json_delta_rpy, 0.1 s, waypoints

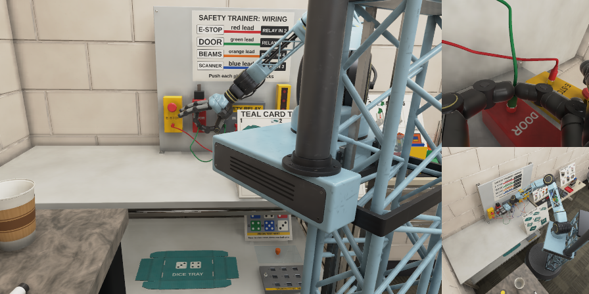R 782 -109 141, 47 53 -70, 32 64 70, 0, tips 0 -13 159, 30 95 177, 0 8 161, -30 94 176. Camera -358 591 474, 77 -56 -30, -58 -81 1

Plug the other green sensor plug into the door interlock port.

{"arm": {"position": {"x": -0.3, "y": -1.2, "z": 0.8}, "rotation": {"roll": -0.2, "pitch": -0.3, "yaw": -0.3}, "grip": 0.02, "thumb": {"thumb_x": 0.0, "thumb_y": -5.0, "thumb_z": -1.0}, "index": {"index_x": 0.0, "index_y": 22.1, "index_z": -13.0}, "middle": {"middle_x": 0.0, "middle_y": 6.0, "middle_z": -2.0}, "ring": {"ring_x": 0.0, "ring_y": 23.5, "ring_z": -13.7}}}
